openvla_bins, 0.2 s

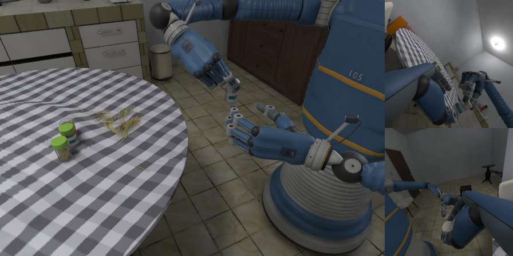R 131 -163 842, 68 50 53, 19 59 -79, 22, tips 29 44 198, 28 110 199, 11 72 101, -19 69 90. L 179 -54 786, -32 -58 75, 95 -19 25, 70, tips 27 -26 198, 37 -123 200, 7 -123 200, -22 -124 194. Camera 625, 0 -79 -61

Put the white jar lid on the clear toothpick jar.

128 128 128 128 128 128 11 128 128 128 128 128 128 128 128 128 128 128 128 128 128 128 128 128 128 117 128 128 128 128 128 128 128 128 128 128 128 128
